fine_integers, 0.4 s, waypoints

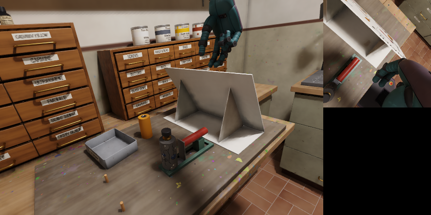R 443 -70 1212, -4 57 -82, 6 -82 -57, 50, tips 15 14 124, 23 80 125, 6 79 125, -10 40 66, -21 39 60. Base. Camera 164 295 1266, 76 -53 -38, -61 -79 -11
44278,-7047,121195,-25344,-917,249,5014,1513,1432,12414,2344,7952,12546,626,7941,12536,-977,4012,6631,-2129,3890,5996,0,0,0

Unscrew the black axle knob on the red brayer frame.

46970,-283,115195,-27233,5490,1133,5038,1505,1452,12436,2340,7879,12560,602,7945,12537,-1046,4020,6638,-2124,3876,6055,64,0,0
